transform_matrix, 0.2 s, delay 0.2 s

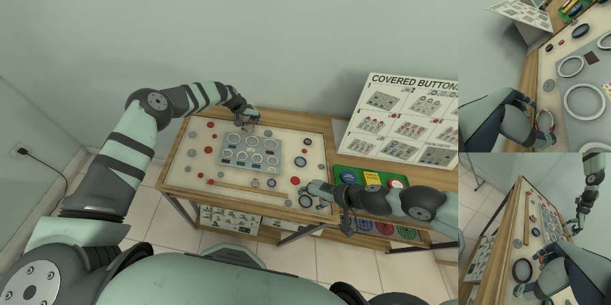R 358 -214 39, -1 0 -100, 59 81 -1, 37, tips 13 6 105, 13 73 106, 5 37 63, -9 34 55. L 644 12 42, -1 -1 -100, -56 83 0, 37, tips 13 -6 105, 13 -73 106, 5 -37 62, -8 -34 55. Base. Head 10 57. Camera 124 10 623, 53 10 -84, 17 -98 0
right matrix: -0.810 0.587 -0.009 0.358 0.587 0.810 -0.001 -0.214 0.007 -0.007 -1.000 0.039; gripper: 0.037; thumb: 0.013 0.006 0.105; index: 0.013 0.073 0.106; middle: 0.005 0.037 0.063; ring: -0.009 0.034 0.055
left matrix: -0.829 -0.559 -0.006 0.644 -0.559 0.829 -0.009 0.012 0.010 -0.004 -1.000 0.042; gripper: 0.037; thumb: 0.013 -0.006 0.105; index: 0.013 -0.073 0.106; middle: 0.005 -0.037 0.062; ring: -0.008 -0.034 0.055
base: 0.000 0.000 0.000
head: 0.174 0.995

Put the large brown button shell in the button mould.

right matrix: -0.810 0.587 -0.009 0.360 0.587 0.810 -0.001 -0.212 0.007 -0.006 -1.000 0.035; index: 0.013 0.074 0.106; ring: -0.009 0.034 0.056
left matrix: -0.829 -0.560 -0.006 0.644 -0.560 0.829 -0.008 0.013 0.010 -0.004 -1.000 0.042; middle: 0.005 -0.036 0.061
